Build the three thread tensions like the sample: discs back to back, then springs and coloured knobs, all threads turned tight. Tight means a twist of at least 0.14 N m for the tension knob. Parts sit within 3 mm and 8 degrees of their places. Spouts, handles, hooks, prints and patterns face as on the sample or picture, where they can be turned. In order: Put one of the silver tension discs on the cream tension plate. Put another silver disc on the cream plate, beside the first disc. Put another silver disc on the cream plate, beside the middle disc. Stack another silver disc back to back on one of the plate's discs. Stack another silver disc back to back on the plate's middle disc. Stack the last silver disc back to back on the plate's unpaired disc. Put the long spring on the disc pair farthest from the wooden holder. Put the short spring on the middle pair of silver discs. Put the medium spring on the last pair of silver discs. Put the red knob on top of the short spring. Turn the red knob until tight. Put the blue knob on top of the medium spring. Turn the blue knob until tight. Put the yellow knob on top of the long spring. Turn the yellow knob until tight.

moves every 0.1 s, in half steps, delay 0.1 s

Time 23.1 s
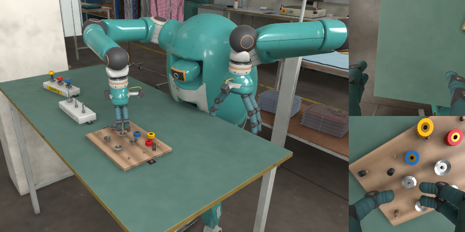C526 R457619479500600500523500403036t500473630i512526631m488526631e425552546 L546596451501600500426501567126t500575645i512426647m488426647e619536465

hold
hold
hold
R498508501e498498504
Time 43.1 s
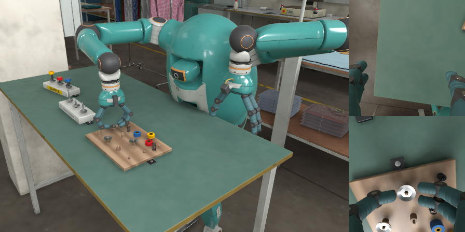C526 R448625491500600500587500550028t500477630i512522631m488522631e415558558 L545596451501600500426500567126t500575645i512426647m488426647e619536465

Ri500495500m500495500
Rt500502500i500495500m500495500
Rt500503500i500495500m500495500
Rt500504500i500495500m500495500
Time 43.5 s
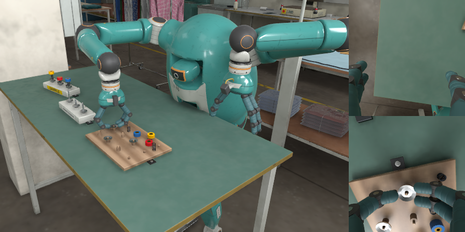C526 R448625491500600500587500550021t500479630i512517631m488518631e415558558 L545596451501600500426500567126t500575645i512426647m488426647e619536465

Rt500499500i500498500m500495500
Rt500500499i500499499m500499499
Rt500501498i500499499
Rt500504498i500498499m500499499
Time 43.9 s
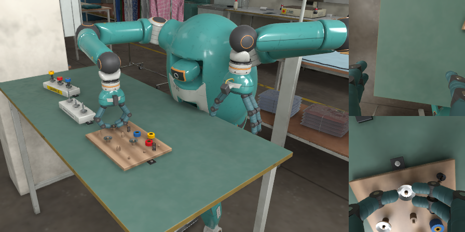C526 R448625491500600500587500550019t500480629i512515630m488515630e415557558 L545596451501600500426500567126t500575645i512426647m488426647e619536465

Rt500503499
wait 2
R500490500m500498499
R498478501
R490466510500498500500
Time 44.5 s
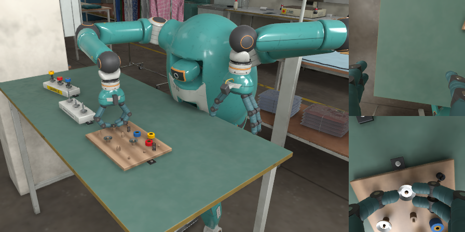C526 R447623491500600500587500550018t500480629i512515631m488515631e415556558 L545596451501600500426500567126t500575645i512426647m488426647e619536465

R477460523502496499500
R455462543500494500500
R435472560500494500500e463476574
R425480573500494500500e463480586
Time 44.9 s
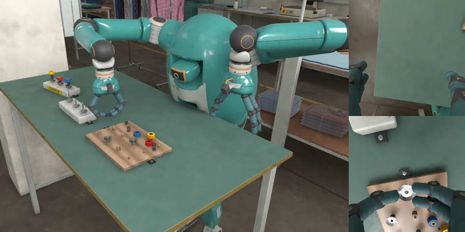C526 R440616498500600500585500553018t500480629i512515631m488515631e411553564 L546596451500600500426500567126t500575645i512426647m488426647e619536465

R423484574500494500500e468486590
R422486575500494500500e474488591
R422488575502494499500e480488591
R422486573502494499500
